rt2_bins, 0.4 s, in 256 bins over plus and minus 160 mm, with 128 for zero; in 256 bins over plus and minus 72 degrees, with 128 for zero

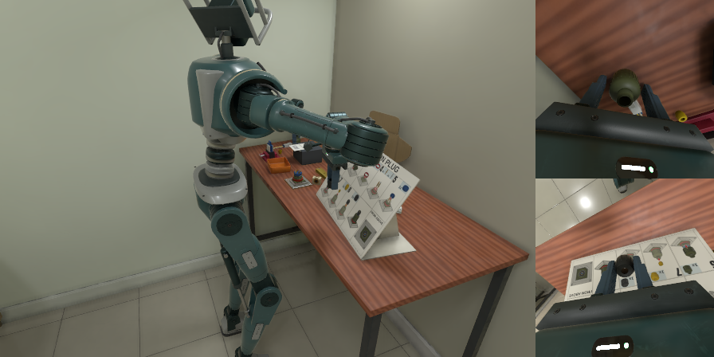R 308 -207 165, 1 0 -100, 14 99 0, 30. L 488 544 24, 0 -1 -100, -63 -78 0, 62. Base. Camera -174 -1050 674, 26 85 -46, 95 -31 -3

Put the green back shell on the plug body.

0 128 128 128 128 128 128 207 128 128 125 128 128 128 111 128 128 128
